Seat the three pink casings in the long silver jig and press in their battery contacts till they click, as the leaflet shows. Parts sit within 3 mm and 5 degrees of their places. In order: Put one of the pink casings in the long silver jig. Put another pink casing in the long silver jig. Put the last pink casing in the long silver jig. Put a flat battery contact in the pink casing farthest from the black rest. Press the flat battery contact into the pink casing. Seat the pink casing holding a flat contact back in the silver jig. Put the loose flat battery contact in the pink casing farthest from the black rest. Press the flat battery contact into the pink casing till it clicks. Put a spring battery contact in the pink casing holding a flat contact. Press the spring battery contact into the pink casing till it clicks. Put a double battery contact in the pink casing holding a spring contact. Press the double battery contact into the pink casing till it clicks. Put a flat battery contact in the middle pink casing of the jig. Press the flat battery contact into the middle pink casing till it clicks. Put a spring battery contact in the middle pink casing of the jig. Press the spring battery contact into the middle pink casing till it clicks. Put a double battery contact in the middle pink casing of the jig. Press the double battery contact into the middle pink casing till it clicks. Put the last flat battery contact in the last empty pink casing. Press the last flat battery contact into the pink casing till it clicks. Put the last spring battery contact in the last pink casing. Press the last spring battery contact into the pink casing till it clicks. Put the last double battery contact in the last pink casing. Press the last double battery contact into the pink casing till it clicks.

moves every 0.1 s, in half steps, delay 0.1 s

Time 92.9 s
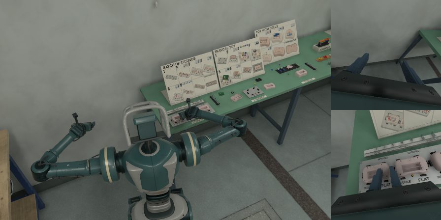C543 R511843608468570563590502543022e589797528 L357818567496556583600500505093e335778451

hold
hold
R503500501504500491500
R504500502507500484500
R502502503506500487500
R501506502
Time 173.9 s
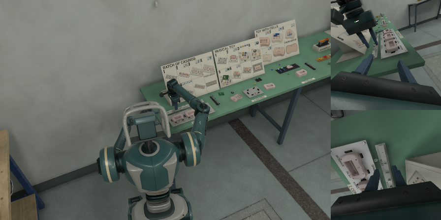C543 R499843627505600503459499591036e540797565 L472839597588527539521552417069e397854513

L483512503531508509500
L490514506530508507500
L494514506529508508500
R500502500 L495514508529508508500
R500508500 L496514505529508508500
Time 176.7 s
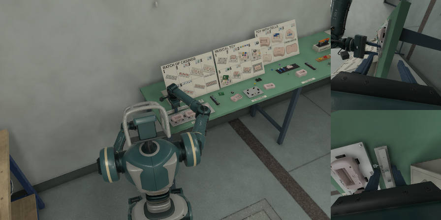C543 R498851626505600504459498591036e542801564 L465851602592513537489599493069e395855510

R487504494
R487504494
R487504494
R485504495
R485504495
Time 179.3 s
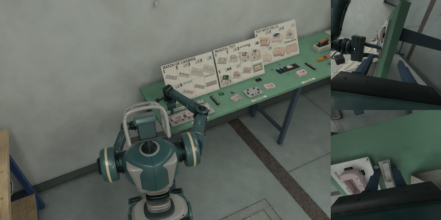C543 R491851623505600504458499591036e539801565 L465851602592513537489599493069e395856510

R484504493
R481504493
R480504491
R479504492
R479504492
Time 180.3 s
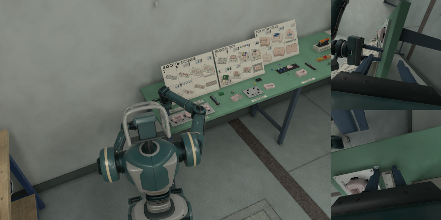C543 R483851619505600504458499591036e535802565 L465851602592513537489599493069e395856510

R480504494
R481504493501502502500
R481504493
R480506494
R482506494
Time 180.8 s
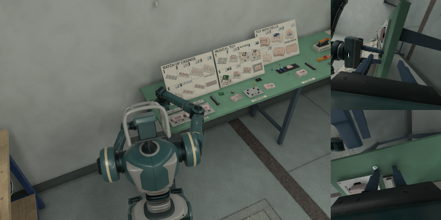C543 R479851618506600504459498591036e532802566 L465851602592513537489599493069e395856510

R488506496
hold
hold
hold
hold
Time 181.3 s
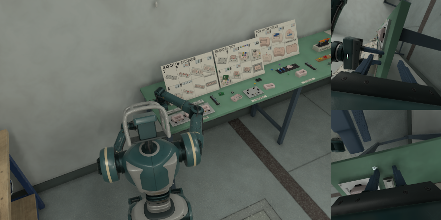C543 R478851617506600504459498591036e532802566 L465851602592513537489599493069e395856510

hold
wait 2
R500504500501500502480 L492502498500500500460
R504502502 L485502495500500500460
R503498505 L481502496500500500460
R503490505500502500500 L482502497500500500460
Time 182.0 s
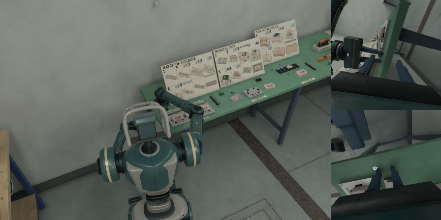C543 R478851617505600504458498591022e532802566 L463851601592513537489599493055e394856509

R501478502500506500500 L483500496500500500468
R501474497500510500500 L488500496
R500484496501518502500 L493502497
R501494494499530503500 L497502499
R500500493498536501500
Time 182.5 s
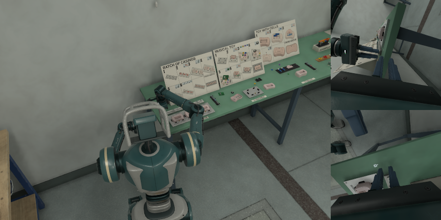C543 R478847617505600504469497595016e533800566 L459852600592513537489599493014e392856508

R500502493500536500500
R499502491500536500500
R502500492498536501500
R499500491499536503500
R499500491501536502500
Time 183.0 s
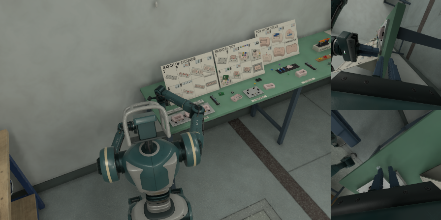C543 R478847615505600502504498600016e533801566 L459852600592513537489599493014e392856508

R500500493500536500500
R500500493498536501500
R497500492499536503500
R499500491501536502500
R500500493500536500500
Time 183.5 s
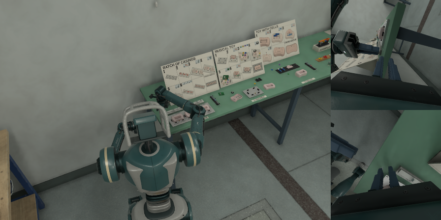C543 R478847613504600501534498594016e534802565 L459852601592513537489599493014e392856508

R500500493498536501500
R499502491498536501500
R500502493498536501500
R500500493501536502500
R499500491501536502500
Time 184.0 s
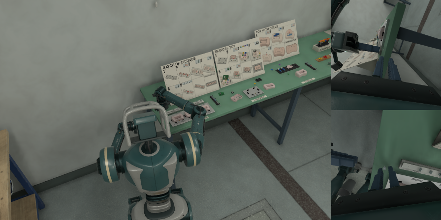C543 R478847610503600499564499576016e535803565 L459852600592513537489599493014e392856508

R497500492498536501500
R499500494498534501500
R500504496500526500500
R500510496500518500500
R501516497500510500500
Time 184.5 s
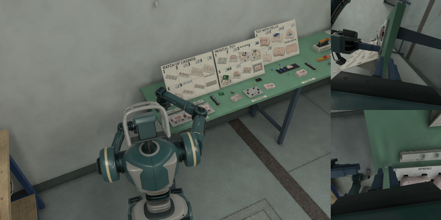C543 R478848609501600499586500551016e537805565 L459852600592513537489599493014e392856508

R502518499
R500512500
hold
hold
hold
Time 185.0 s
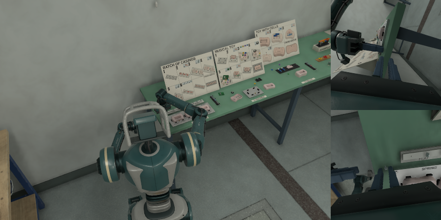C543 R478851608501600499587500549016e537806564 L459852600592513537489599493014e392856508

R500502500501500502500
R498504501
R498506501
R497506499498500501500
R496504498498502501500
R493502497
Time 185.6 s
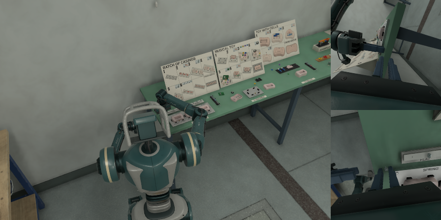C543 R477852608500600499587501548016e537806564 L459852600592513537489599493014e392856508

R495502496500502500500
R496502498
hold
hold
R497502499500510500500
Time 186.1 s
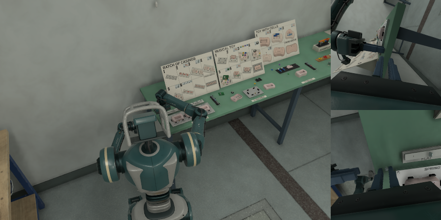C543 R477852608500600499588500547016e537806564 L459852600592513537489599493014e392856508

R494502499500520500500
R492502498498524501500
R492502498499524503500
R492502498501524502500
R494502499500524500500
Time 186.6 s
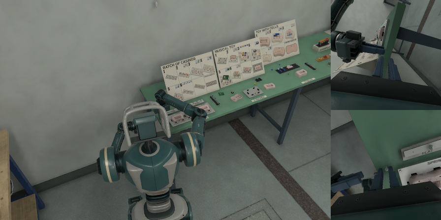C543 R475852608499600499595501530016e536807564 L459852600592513537489599493014e392856508

R493502500498524501500
R493502500498524501500
R493502500500524500500
R493502500500524500500
R494502501498524501500e490512499
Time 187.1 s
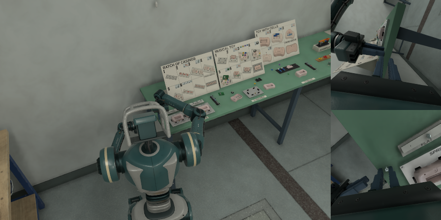C543 R473852608499600500600501505016e534807564 L459852600592513537489599493014e392856508

R494502501498524501500
R494502501500524500500 L500500500
R494502501500524500500
R494502501500524500500
R492502503500522500500
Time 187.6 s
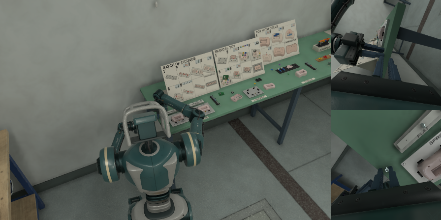C543 R472852609499600500598501482016e532809564 L459852600592513537489599493014e392856508

R492502503499514503500
R489502502
R489502502
R488502503500500500500
R489502502
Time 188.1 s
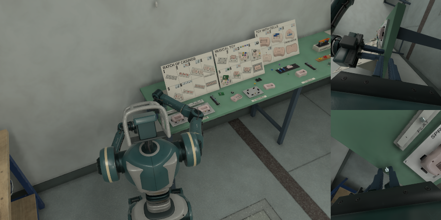C543 R470852609499600500597501476016e531809565 L459852600592513537489599493014e392856508

R490502504
hold
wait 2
R498502501
R497502502
hold
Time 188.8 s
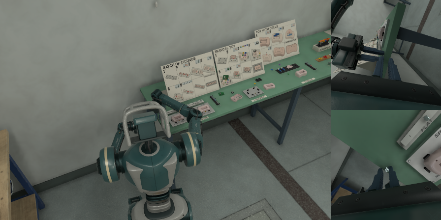C543 R469852609499600500597501476016e529809565 L459852600592513537489599493014e392856508

R496502500
R496502500
R496502500
hold
R497502502
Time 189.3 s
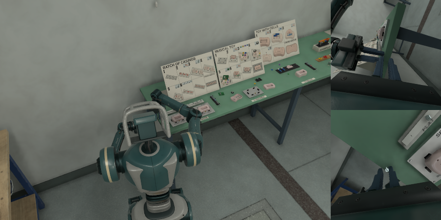C543 R468852610499600500597501476016e528809565 L459852600592513537489599493014e392856508

hold
hold
hold
R498502501
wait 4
R500502500
R502500499
R503498501
R503494501
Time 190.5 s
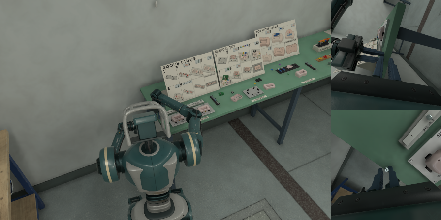C543 R468852610499600500597501476016e528809565 L459852600592513537489599493014e392856508

R503488501
R500478500
R503472501500498500500
R511476498499492498500
R518484496499488498500 L501500502
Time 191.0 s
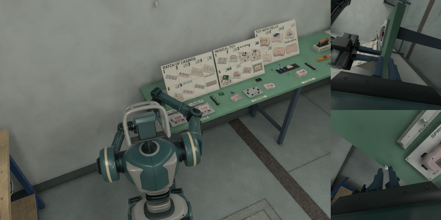C543 R468847610498600500597502476016e529807565 L459852600592513537489599493014e392856508

R523492495499488498500 L510500505500502500500
R524498497499486498500 L518500510
R520502497499488498500 L522500512500504500500
R515502498499492498500 L523500514
R509500499 L522500512500502500500
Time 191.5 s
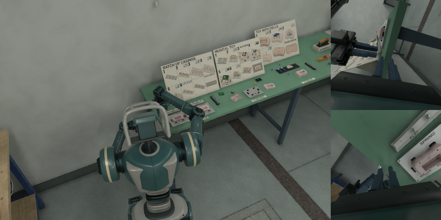C543 R474845609500600499599500488016e533806565 L463852602593513535489599493014e394855511

R503500498500498500500 L519500512500502500500
R500500500 L511500507500502500500
hold
hold
hold
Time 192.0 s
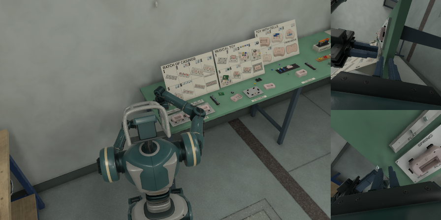C543 R475845608500600499599499490016e534806565 L467852605593513533488599494014e397853514

L504500502
L507500503
L509500504
L510500505
L510500505
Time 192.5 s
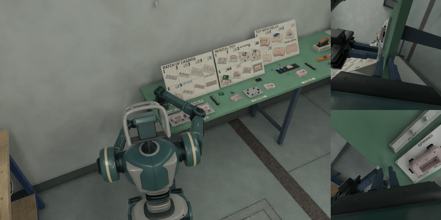C543 R475845608500600499599499490016e534806565 L468852605593513533489599494014e398852515

L508500505
L504502502
hold
hold
hold
L500500500500498500486
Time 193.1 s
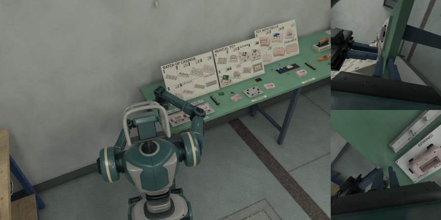C543 R475845608500600499599499490016e534806565 L470852606593513533488599494014e399852516

hold
L500500500500500500500
hold
hold
hold
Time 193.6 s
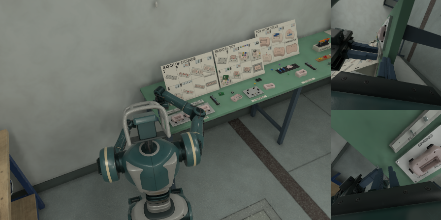C543 R475845608500600499599499490016e534806565 L470852606593513534489599494000e399852515

R511482498
R523462500502500499500e523472500 L499496498
R541448498510496501500e549460495 L495480496497498499500
R556446496517492504500 L487466494493496500500e487504494
R562458494524490504500 L479458489487488501500e475506487
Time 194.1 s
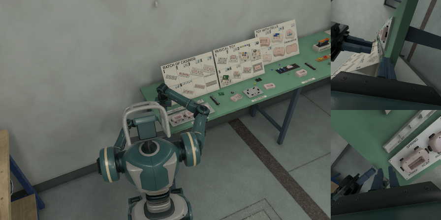C543 R482837608500600504600500492016e540801564 L469849606593513534489599492000e398852515

R560472494530488503500 L472460485478480499500
R558478495533486503500 L464462480476476496500
R560480494531486504500 L454466479475476494500
R560480494531486504500 L443476481478474488500
R558478495531486504500 L435486482482474483500
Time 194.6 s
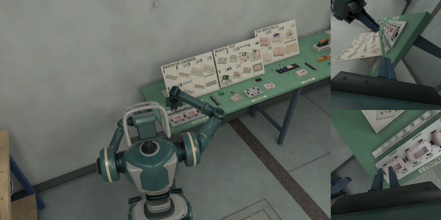C543 R500829606493594535600505506016e567799552 L457838600584519551498595469000e387855507

R558478495534486505500 L429492481483474480500e478522445
R560478494534486505500 L426490480483474480500e482522445
R559478492531486504500 L429492481484474482500
R557476493531488504500 L429492481486472481500
R557474493534488505500 L427492482486472481500
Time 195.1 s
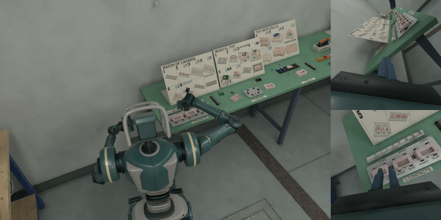C543 R516822604483578560598505521016e587798531 L436836595572514568524587457000e381860492

R559476492534486505500 L426492480484474482500
R556476491531486504500 L426494480484474482500e498510454
R550478493526488505500 L426494480484472482500
R536484494521492503500 L427494482484472482500
R524490497515494502500 L426494480486472481500
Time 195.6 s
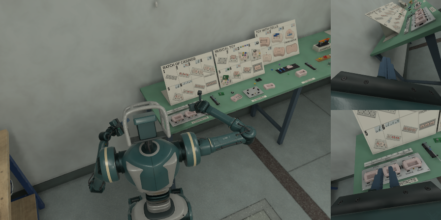C543 R529817602474560576595501532016e597792510 L418834590556514582548575454000e379862481

R512494500 L426496480486474481500
R504498500 L426496480484474482500e507506474
L426494480484472482500e511506479
L425494478484472482500e508504483
L425496478484472482500
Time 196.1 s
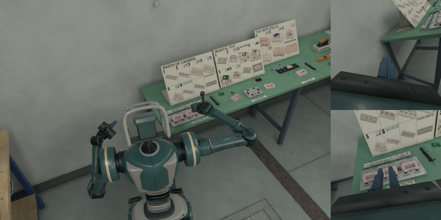C543 R532815602472556578594500534016e598790504 L397833584537519591571557459000e380864473

L425496478484472482500
L425496478484474482500
L425494478484474482500
L426494476484472482500
L426496476484472482500e495498508
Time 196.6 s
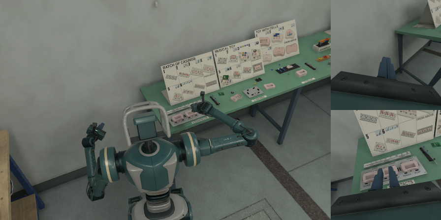C543 R532815602472556578594500534016e598790504 L376831578517529594589537473000e379864470

L424496477486472481500
L424496477484472482500
L426496476484472482500
L426496476484472482500
L425498474484474482500
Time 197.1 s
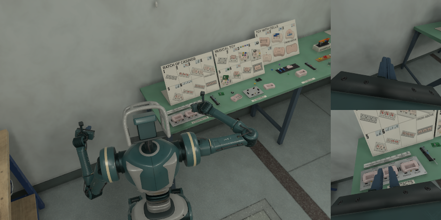C543 R532815602472556578594500534016e598790504 L356831571499541591598518494000e376862472

L426496473484474482500e474484519
L429496473485474483500
L436496476486476485500
L452498483490480487500
L468498487493486493500
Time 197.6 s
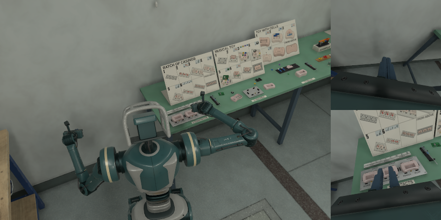C543 R532815602472556578594500534016e598790504 L337830564486555582599502515000e368857476

L484500493495494496500
hold
hold
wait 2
B500499500
B500497500
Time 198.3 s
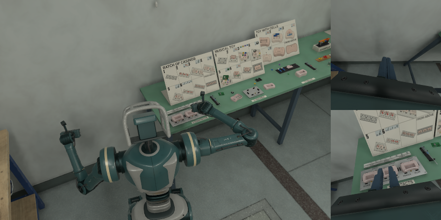C543 R532815602472556578594500534016e598790504 L334830563484558580598500520000e365856477

B500495501
B501494501
B501492501
B500491501
B500489501
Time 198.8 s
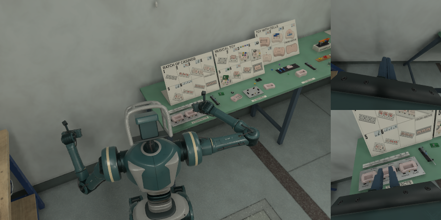C543 R534815603472556578594500534016e600790505 L336830563484558580598500520000e368856478

B501488502
B501486502
B501485502
B501484502
B501482502
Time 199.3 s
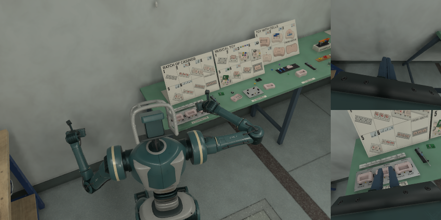C543 R540815605471556578594500535016e607790507 L342830564484557580598500520000e375856479

B501481503
B501479503
B501478503
B502477503
B502476503
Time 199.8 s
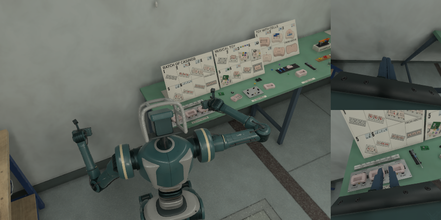C543 R549815609470556578593500536016e617790512 L352830566483557580598500521000e385856481

B502474503
B501473503
B501472504
B502471504
B502470504
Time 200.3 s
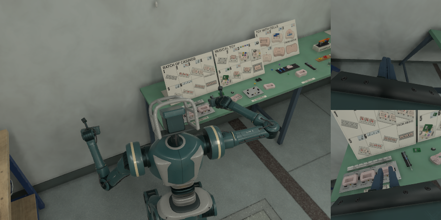C543 R561815613469556577593500537016e631790517 L365830568482557580597500523000e399856483

B502469504
B502468504
B502467504
B502466505
B502465505
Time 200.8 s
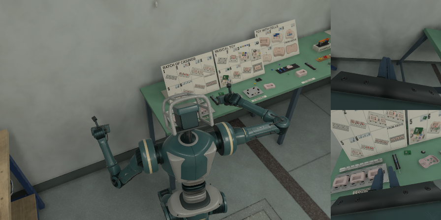C543 R577815620468556577592500538016e650790526 L382830571480557579597500524000e419856487

B502464505
B502464505
B503463505
B503463505
B502462505
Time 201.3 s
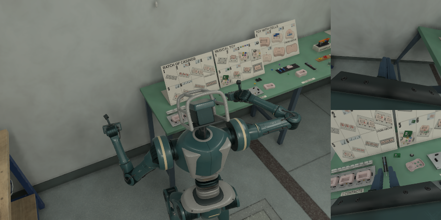C543 R592815627467556576592500540016e665790533 L397830574479557579597500526000e434856491

B502461505
B502461505
B503461505
B503460505
B502459505
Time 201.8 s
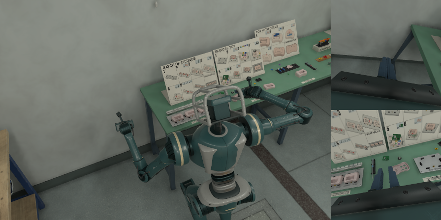C543 R611815635465556575591500542016e688790544 L418830579477557579596500528000e459856497

B502459505
B503460505
B503460506
B502459506
B502459505
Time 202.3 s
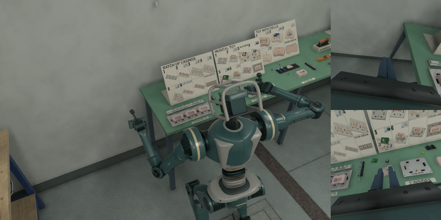C543 R629815644464556574590500544016e708790555 L437830584476558578595500530000e480856502

B503460505
B503460505
B502460505
B502460505
B503460506
